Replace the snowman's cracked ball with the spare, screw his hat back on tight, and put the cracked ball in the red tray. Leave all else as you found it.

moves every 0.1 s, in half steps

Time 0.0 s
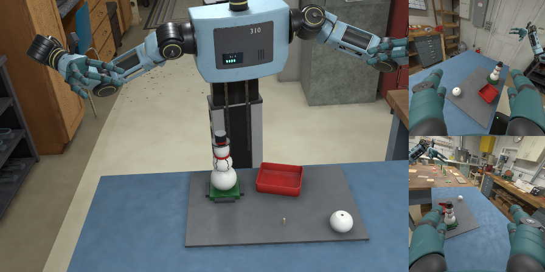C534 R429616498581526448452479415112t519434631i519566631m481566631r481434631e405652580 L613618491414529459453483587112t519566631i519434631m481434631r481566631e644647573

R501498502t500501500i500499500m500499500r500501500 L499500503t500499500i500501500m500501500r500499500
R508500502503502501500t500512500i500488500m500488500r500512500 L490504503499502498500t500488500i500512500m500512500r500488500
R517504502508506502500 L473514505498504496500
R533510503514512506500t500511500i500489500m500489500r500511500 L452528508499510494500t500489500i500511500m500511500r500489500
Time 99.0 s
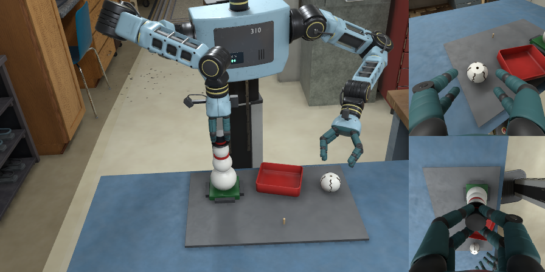C534 R503662495500600500513500599006t520489629i519511630m481506629r481491629e438586530 L588693500460561432414500550064t519540631i519460631m481460631r481540631e645653605

R498498501500632500500e498508496
R498498501500632500500e502500499
R496500502500634500500e499504498
R496498502500634500500e500500500
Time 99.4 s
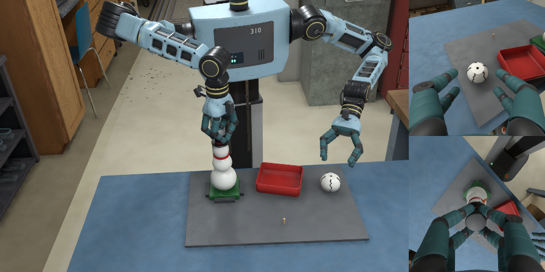C534 R503662495500600500581500559006t520489629i519511630m481506629r481491629e438586530 L588693500460561432414500550064t519540631i519460631m481460631r481540631e645653605

R497498504500634500500
R499498503498608501500
R499498503498566501500
Re500500500
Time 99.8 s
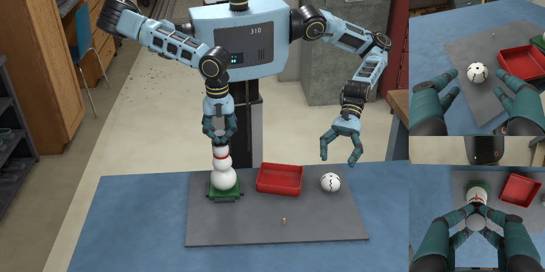C534 R503662495499600500600501497006t520489629i519511630m481506629r481491629e439584531 L588693500460561432414500550064t519540631i519460631m481460631r481540631e645653605

Rt498509496i500485493m500487493r500512494
Rt498507498i500488495m500490496r500509496
hold
Rm500490495r500510496
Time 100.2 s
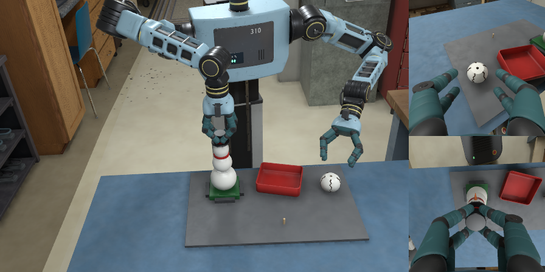C534 R503662495500600500600500494007t520488630i519511630m481506629r481491629e439585531 L588693500460561432414500550064t519540631i519460631m481460631r481540631e645653605

Rt499507497i500488495m500490495r500510496 L498500501
Rt499503498i500493497m500496497r500505498 L494510494
R498500501500492500500t499496500i500503500m500507500r500495500 L489522483
R498498501500456500500t499491501i500510501m500515502r500488502 L480536472
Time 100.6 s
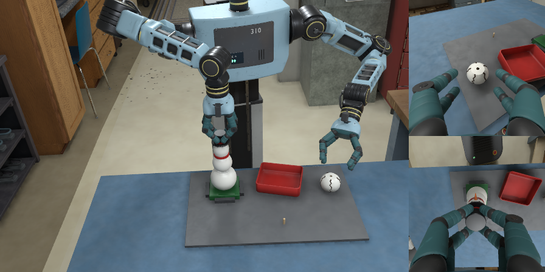C534 R503662495499600500600501497010t520486630i519513630m481509629r481489629e439585531 L587695498460561432414500550064t519540631i519460631m481460631r481540631e644656604

R496498502500416500500t499490501i500511501m500516502r500487502 L475544466
R497498504500386500500t499491501i500510501m500515502r500487502e486522491 L472544465
R497500504500374500500t499496501i500505501m500506501r500494501 L476540468
R499500503500372500500t499500500i500501500r500498500 L480530472
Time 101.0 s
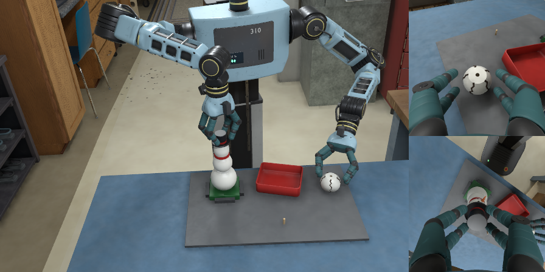C534 R503662495500600500580500559030t519477631i519523631m481524631r481477631e437588529 L583703491460561432414500551064t519540631i519460631m481460631r481540631e638665599

R498500501500370500500m500499500e490526490 L485522481
R499500503500372500500t500501500r500501500 L490510490
R499500503500372500500
R499500503500372500500e493524490 L498500501
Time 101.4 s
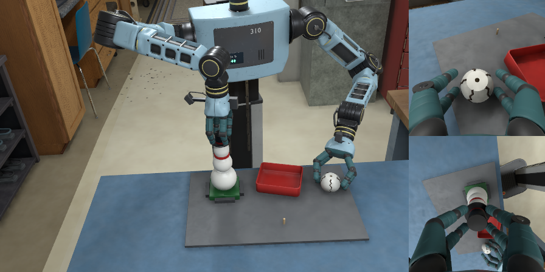C534 R503662495500600500515500599029t518478631i519523631m481523631r481478631e435591528 L581705489460562432414500551064t519540631i519460631m481460631r481540631e635668596

R499498503500370500500
R499498503500370500500
R498500501500372500500e502500499
R498500501500372500500
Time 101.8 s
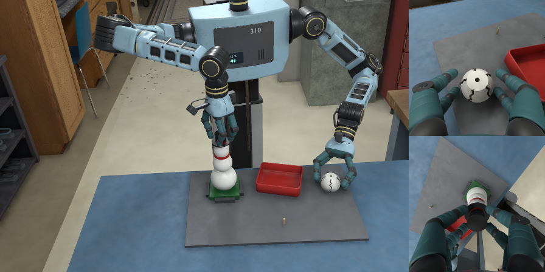C534 R503662495500600500441500581029t519478631i519522631m481523631r481478631e435594527 L581705489460561432414500550064t519540631i519460631m481460631r481540631e635668596

R499498503500372500500
R499498503500370500500e502500499
R499500503500372500500
R499500503500372500500
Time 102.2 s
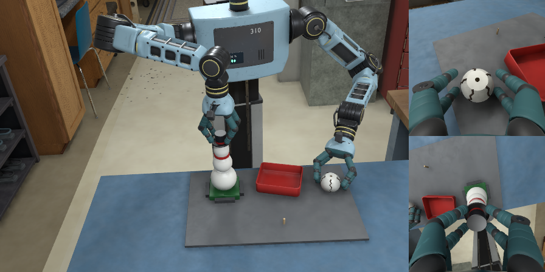C534 R503662495500600500401500516029t519478631i519522631m481523631r481478631e435594527 L582705489460561432414500550064t519540631i519460631m481460631r481540631e635668596

R499500503500372500500e500500500
R498498501500370500500
R498498501500370500500
R499498503500372500500e500498500
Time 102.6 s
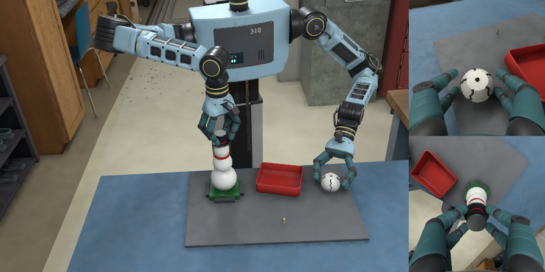C534 R503662495499600500419499441029t519478631i519522631m481523631r481478631e435594527 L582705489460561432414500550064t519540631i519460631m481460631r481540631e635668596

R499500503500372500500
R499500503500372500500
R499500503502372499500e500502500
R499498503502372499500
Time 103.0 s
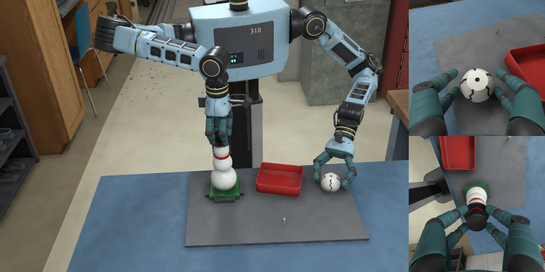C534 R503662495500600500484500401029t519478631i519522631m481523631r481478631e435594527 L582705489460561432414500550064t519540631i519460631m481460631r481540631e635668596

R498498501500378500500
R498498501500414500500
R499500503500456500500
hold
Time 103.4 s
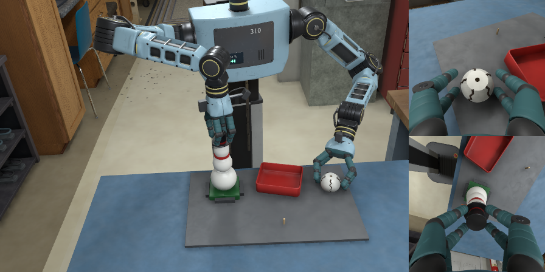C534 R503662495500600500531500405029t519478631i519522631m481523631r481478631e434595527 L582705489460561432414500550064t519540631i519460631m481460631r481540631e635669596

R499500503
hold
Rt500506500i500494500m500493500r500506500 Lt500494500i500506500m500506500r500494500
Rt500504499i500496499m500496499r500504499 Lt500499500i500502500m500502500r500498500
Rt500511496i500483494m500483494r500517494 Lt500495499i500508499m500508499r500492499
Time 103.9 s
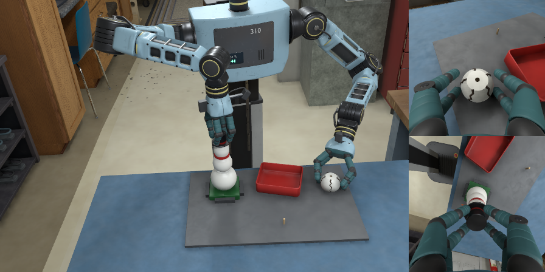C534 R503662495500600500531500405021t519482631i519519631m481519631r481482631e434595527 L582705489460561432414500550058t519537631i519463631m481463631r481537631e635669596

Rt500505500i500495500m500495500r500505500 Lt500495500i500505500m500505500r500495500
Rt500503501m500497501r500503501 Lt500495500i500505500m500505500r500495500
Rt500502500i500496499m500497499r500504499 Lt500495500i500505500m500505500r500495500
Rt500512494i500480490m500480490r500520490 Lt500495500i500505500m500505500r500495500
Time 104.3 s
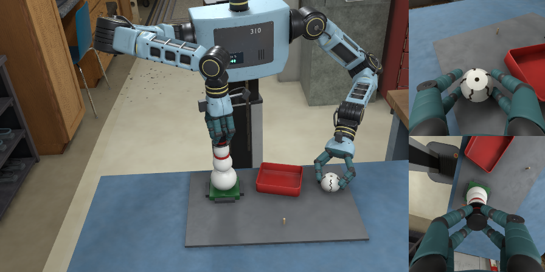C534 R503662495500600500531500405011t519486630i519514630m481513630r481487630e434595527 L582705489460561432414500550046t519531631i519469631m481468631r481532631e635669596

Rt500521488i500467479m500468479r500532479 Lt500497500
Rt500521488i500468479m500468479r500532478 Lt500497499i500506499m500507499r500493499
Rt499518490m500471481
R499496503500506500500m500473482 L499494503
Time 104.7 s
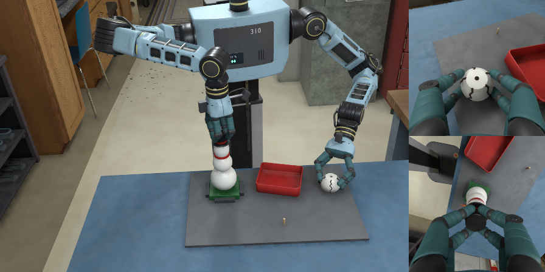C534 R503663495500600500531500405004t520490628i519510628m481506627r481491628e434595527 L582705489460561432414500550041t519529631i519472630m481470631r481531631e635669596

R499496503500546500500r500529481 L499478503
R499496503500590500500 L497458504i500503500
R499496503498622501500 L483434507502500499500
R499496503498632501500e510478506 L464422513505502497500
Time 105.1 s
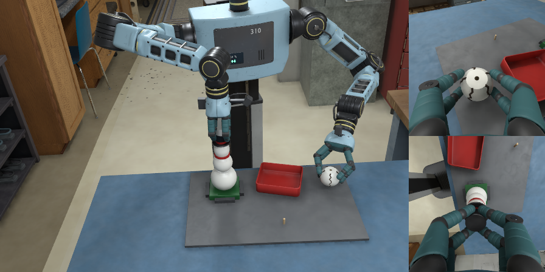C534 R503662495500600500479500402004t520490628i519510628m481506627r481492628e435593528 L580698490461562432414500550041t519529630i519472631m481470631r481531631e637667596

R499496503500634500500 L432432521509506495500
R499496503499634498500 L404454529513510491500
R497498504500636500500e511478508 L383472536515510490500
R497498504498636501500 L379480536517510489500
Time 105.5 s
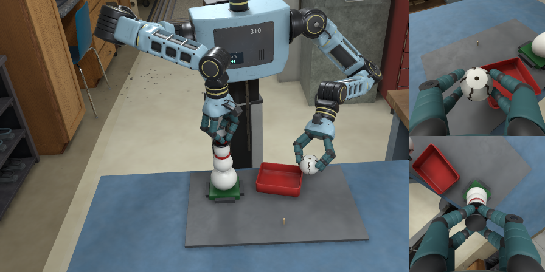C534 R503663495500600500414500449004t520490628i519510628m481506627r481492628e437589529 L564690494461569439416501554041t519529630i519472631m481470631r481531631e632671587

R497498504500636500500e510482506 L385484535515510490500
R501496502498634501500e504494500 L398486530513510491500
R501496502500634500500 L421490527511508494500
R501496502500636500500e501502497 L444492519507506496500
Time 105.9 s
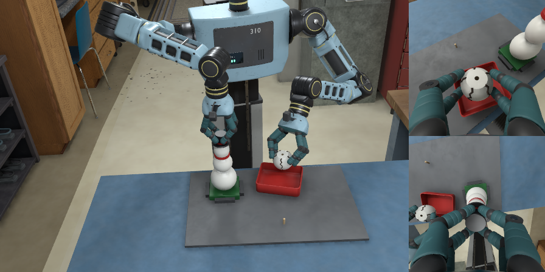C534 R503662495500600500404500528004t520490628i519510628m481506627r481492628e438586530 L547688499462576447419501559041t519529630i519472631m481470631r481531631e621676576

R499498503500636500500e502500499 L470496512
R500498504500636500500e499504498 L488498507502502499500
R502498504498636501500e502500499
R501498502498636501500e501504497
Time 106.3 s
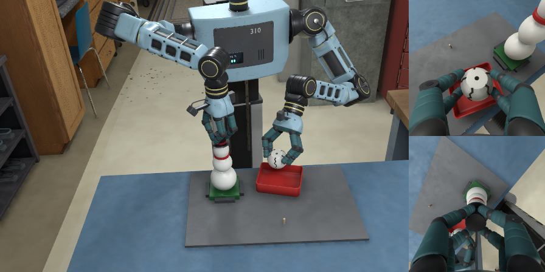C534 R503663495500600500455500589004t520490628i519510628m481506627r481492628e438586530 L544688500462577448420500560041t519529630i519472631m481470631r481531631e619677573

R501498502500636500500e501502497
R499498503500636500500e502498499
R499498503500636500500e501502497
R499498503500628500500
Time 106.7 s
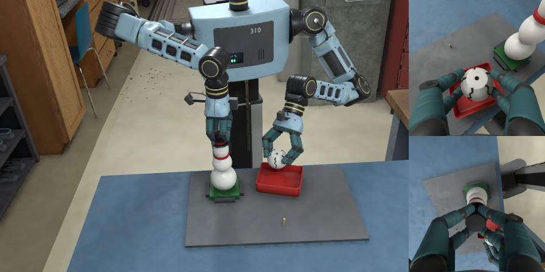C534 R503663495500600500534500594004t520489628i519509628m481506627r481493628e438586530 L544688500462577448420500560041t519529630i519472631m481470631r481531631e619677573

R499498503500590500500
R499498503500548500500
Rt499518490r500525482
Li500504499
